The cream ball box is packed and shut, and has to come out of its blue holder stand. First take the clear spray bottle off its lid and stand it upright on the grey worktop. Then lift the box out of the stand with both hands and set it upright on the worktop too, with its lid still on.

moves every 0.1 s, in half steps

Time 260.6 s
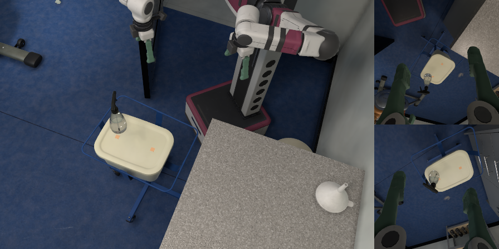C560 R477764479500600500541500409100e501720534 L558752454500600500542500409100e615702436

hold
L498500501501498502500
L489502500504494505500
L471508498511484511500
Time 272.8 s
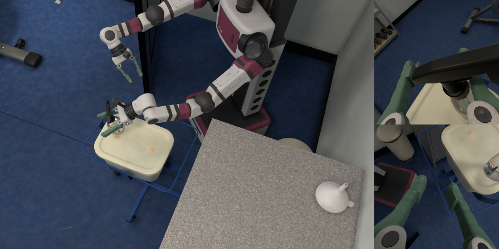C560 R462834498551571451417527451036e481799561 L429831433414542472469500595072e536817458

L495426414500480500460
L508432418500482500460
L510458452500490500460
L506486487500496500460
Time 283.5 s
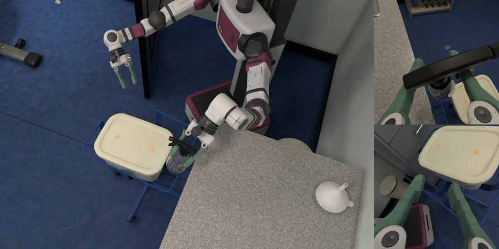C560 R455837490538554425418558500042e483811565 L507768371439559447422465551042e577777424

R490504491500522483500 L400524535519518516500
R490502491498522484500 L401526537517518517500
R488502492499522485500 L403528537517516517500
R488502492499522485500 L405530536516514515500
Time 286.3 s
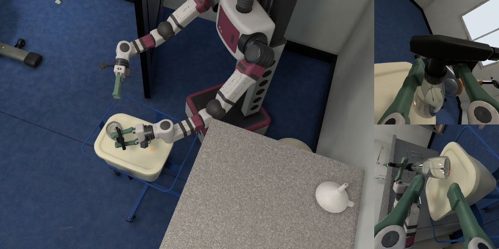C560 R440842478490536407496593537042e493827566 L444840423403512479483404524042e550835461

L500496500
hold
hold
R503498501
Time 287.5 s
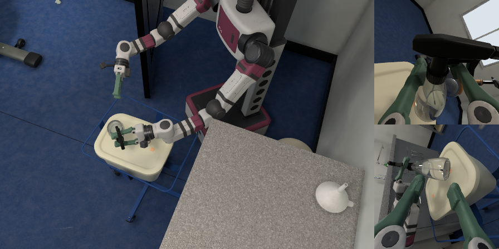C560 R441842479490536407496593537042e493828566 L443840423403513479482404524030e550835461

hold
hold
hold
L501496502
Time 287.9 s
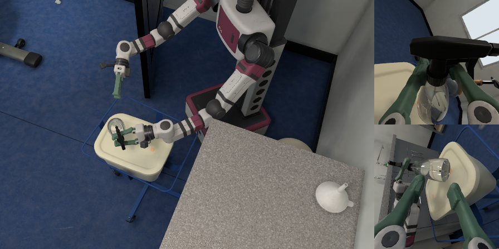C560 R441842479490536407496593537042e493828566 L443840423403512479483404524024e550835461

L496492501500502500500
L494486502496502500500
L491478504490502497500
L484470504486502497500
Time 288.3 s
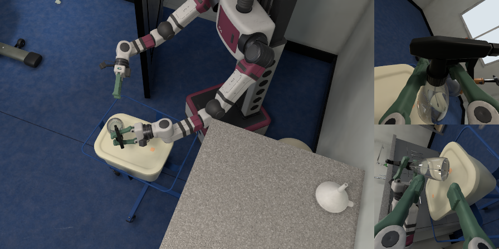C560 R441842479490536407496593537042e493828566 L442838423403512480482406529024e549834460

L478460504483504496500
L475458503481504494500
L473458502478504493500
L475462503478502491500
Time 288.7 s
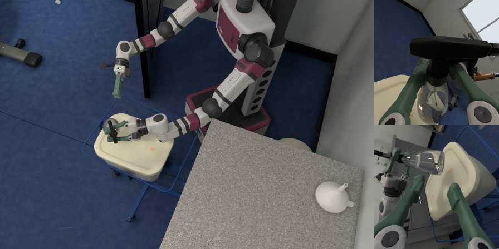C560 R441842479490536407496593537042e493828566 L436829424403513480479413544024e545827458

L477468502478502491500
L480472503475502490500
L480474503475502490500
L484478502477502489500
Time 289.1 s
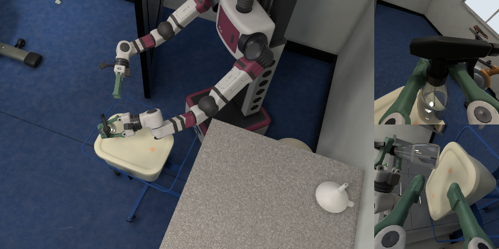C560 R441842479490536407496593537042e493828566 L431824424404517478473425561024e540821456

L485480501477502489500
L487482499477502489500
L489484498476502488500
L492486496476502488500
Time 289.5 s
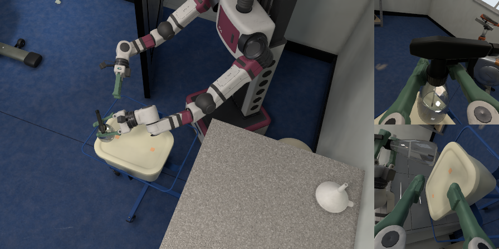C560 R441842479490536407496593537042e493828566 L428820424405521476468441574024e537815456

L494486496476500488500
L496484495476500488500
L498486494478502487500
L500486494478502487500
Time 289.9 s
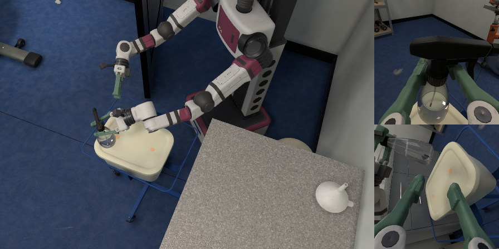C560 R441842479490536407496593537042e493828566 L427818423408526472463459584024e535810455

L502488493476500488500
L502486493476500488500
L504488492475500486500
L505488492477500485500
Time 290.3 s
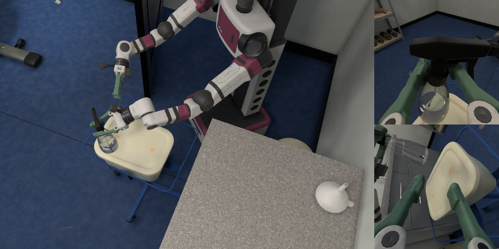C560 R441842479490536407496593537042e493828566 L427816421410530467460480590024e534808454

L505488492480500486500
L504490492481500490500
L504492494485500493500
L505494496489498493500
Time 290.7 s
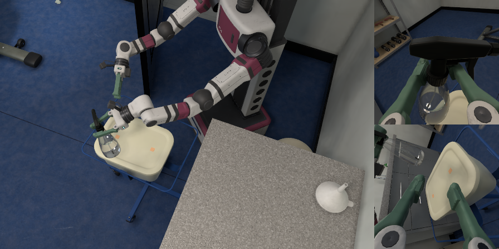C560 R441842479490536407496593537042e493828566 L428814419413532462459496591024e534806454

L503494497493498494500
L502496499497500497500
hold
hold
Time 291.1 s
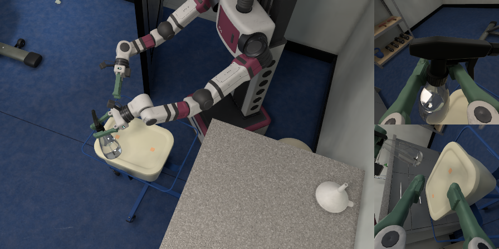C560 R441842479490536407496593537042e493828566 L428814418414533461458500591024e534806454

L501496502
hold
hold
hold
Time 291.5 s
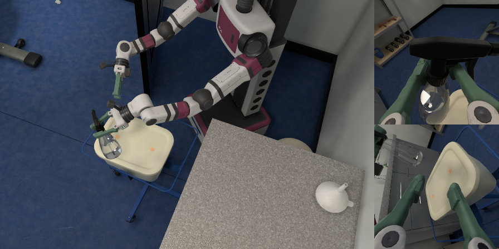C560 R441842479490536407496593537042e493828566 L428814418414533461458500591024e534806454

hold
L503496501
hold
L503496501
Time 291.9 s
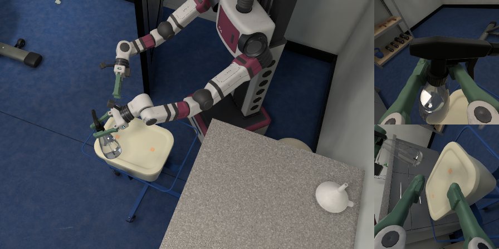C560 R441842479490536407496593537042e493828566 L428814418414533461459500591024e534806454

hold
hold
L501492497500498500500
L502486493501498504500
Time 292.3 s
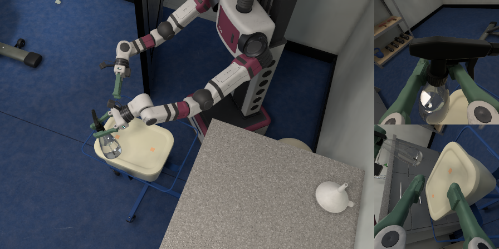C560 R441842479490536407496593537042e493828566 L428814418414533461458499591024e534805454

L503478486505496507500
L505468479507492508500
L508456471511490511500
L510448464512488515500
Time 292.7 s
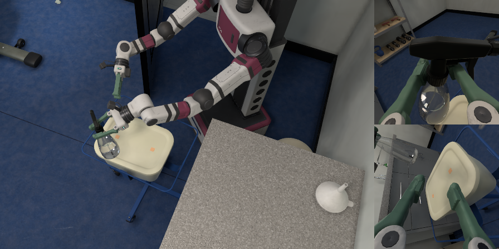C560 R440842479490536407496593537042e493828566 L429807413414529458454491588024e534802452

L513444455513486518500
L515440449514484520500
L521438447513484518500
L526436443512484515500
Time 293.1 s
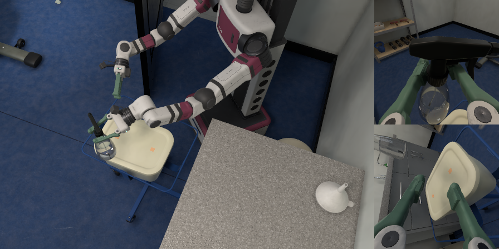C560 R441842479490536407496593537042e493828566 L432795402415521451447474581023e535796448

L534440442508486510500
L538446443504486505500
L543450443501486504500
L547454444498486501500
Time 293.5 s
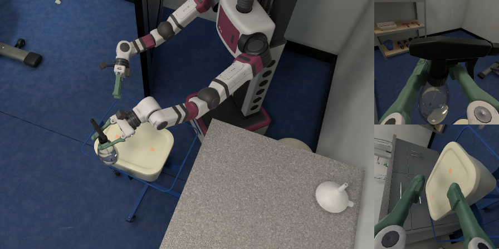C560 R441842479490536407496593537042e493828566 L440784389420519443440468573023e538789444

L554456444498486501500
L556460445500486500500
L559464446500486500500
L561466447500486500500
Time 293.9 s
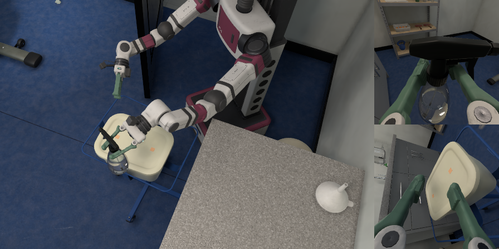C560 R441842479490536407496593537042e493828566 L453775377426519435433468567023e544786439

L564468448500486500500
L565470450500486500500
L568472453500486500500
L570472454500486500500
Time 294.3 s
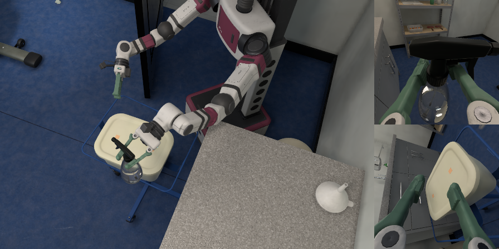C560 R441842479490536407496593537042e493828566 L467769365434519428426468559023e551784434

L570472454498486501500
L571476456498484501500
L572478458500484500500
L574478459500484500500
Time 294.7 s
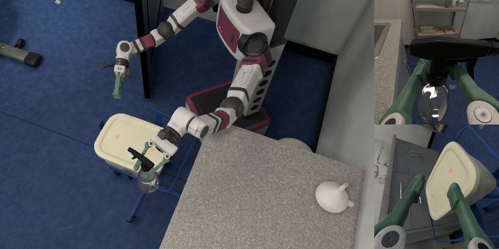C560 R441842479490536407496593537042e493828566 L483765355442519421420468551023e559782429

L578480462500484500500
L578484462500484500500
L578488462500482500500
L578492464500482500500
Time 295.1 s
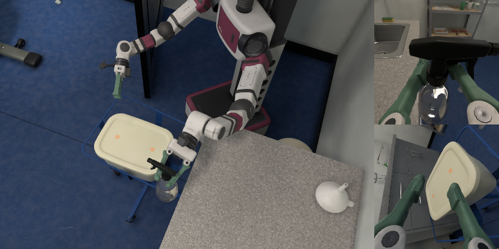C560 R441842479490536407496593537042e493827566 L500762347453519414414468540023e568781426

L579494466500482500500
L582496467500482500500
L582498467500482500500
L582502467500482500500
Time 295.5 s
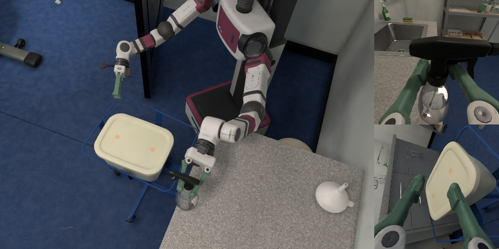C560 R441842479490536407496593537042e493827566 L518761339464519409410468529023e577781424

L582506469500482500500
L581506472500482500500
L574504476500482500500
L566504482500484500500
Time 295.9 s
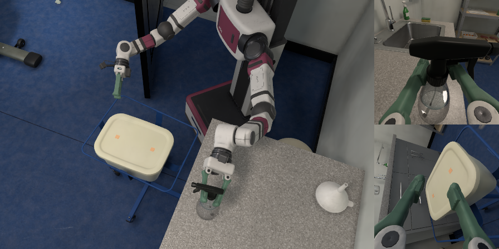C560 R441842478490536407496593537042e493827566 L535763332477519405407468517023e587780423

L543516490500490500500
L520526497500494500500
L506522500
L501514502
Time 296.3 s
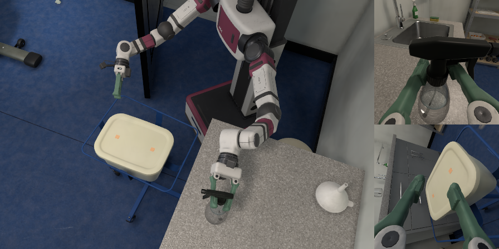C560 R441842478490536407496593537042e493828566 L542768331482518403406468512023e591782423

L501506504
hold
hold
L501496502502500499500
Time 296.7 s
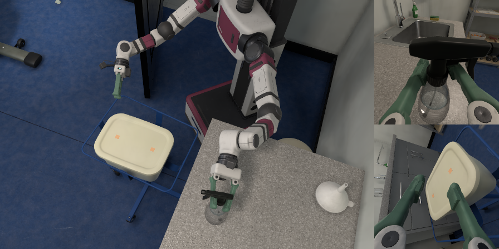C560 R441842479490536407496593537042e493828566 L542769331482518403406468512023e592782423

hold
L499496503
hold
hold
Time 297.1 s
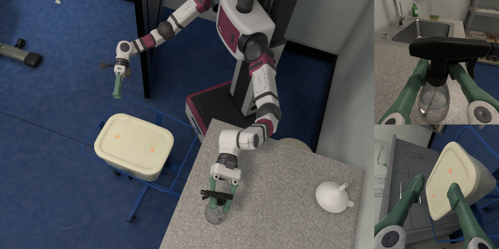C560 R441842479490536407496593537042e493828566 L541769331482519404406468511023e591782423

L501500502
L501504502
L501510504
L501512504
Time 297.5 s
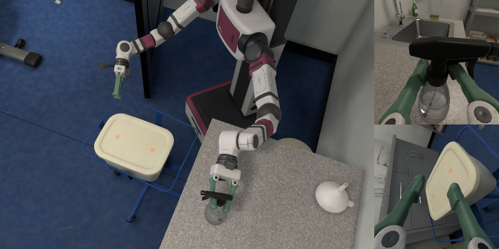C560 R441842479490536407496593537042e493828566 L541771331482519404406468511023e592783423

L501510502
L501506502
hold
L501498504500500500521
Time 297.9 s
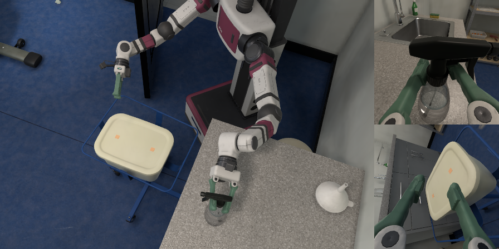C560 R441842478490536407496593537042e493828566 L541773331482519404406468511023e592784423

hold
hold
hold
hold
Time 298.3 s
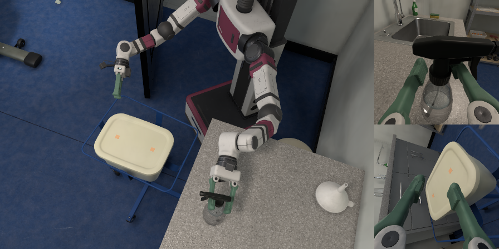C560 R441842479490536407496593537042e493828566 L542773331482519404406468511040e592784423

hold
hold
hold
L499500503
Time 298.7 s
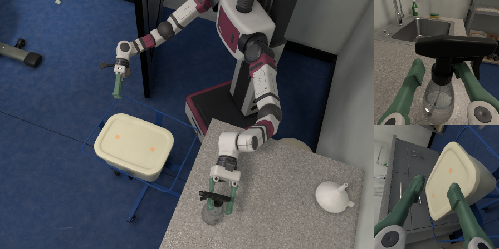C560 R441842479490536407496593537042e493828566 L542773331482519404406468511044e592784423

L496504501
L494508502
L494512502
L496514500
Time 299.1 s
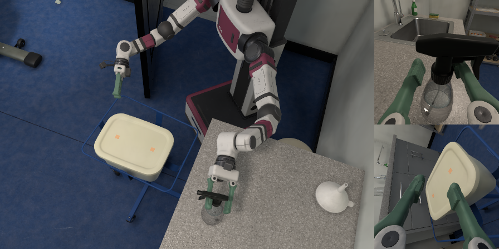C560 R441841479490536407496593537042e493827566 L540774331482519403406468511045e592785423

L496512500
hold
hold
L500500500
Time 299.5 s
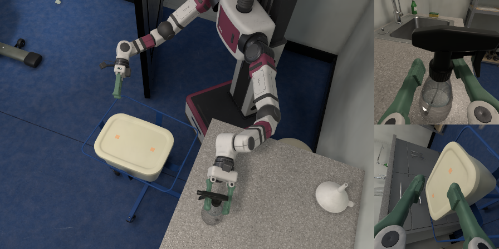C560 R441842479490536407496593537042e493828566 L540776331482519404406468511045e591785423

hold
hold
hold
hold
L499502498
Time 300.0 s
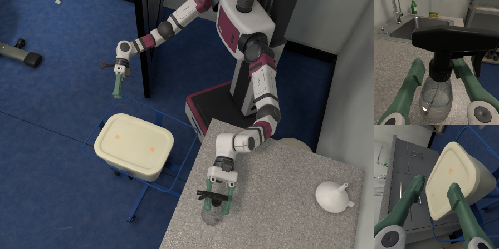C560 R441842479490536407496593537042e493827566 L540776331482519404406468511045e591785423

R500500500
hold
hold
hold
L501498502499502498500
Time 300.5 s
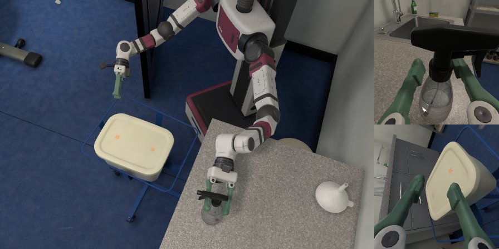C560 R441842479490536407496593537042e493827566 L540776331482519404406468511045e591785423

L501500502498502494500
L500500500497502486500
L498502501497504480500
L496502501496504478500
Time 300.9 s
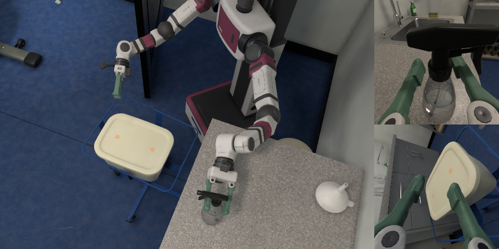C560 R441842479490536407496593537042e493827566 L539777331482519404404478514045e591786423

L496502501495504476500
L496502501495506476500
L498502501494504479500
L500500500496502484500
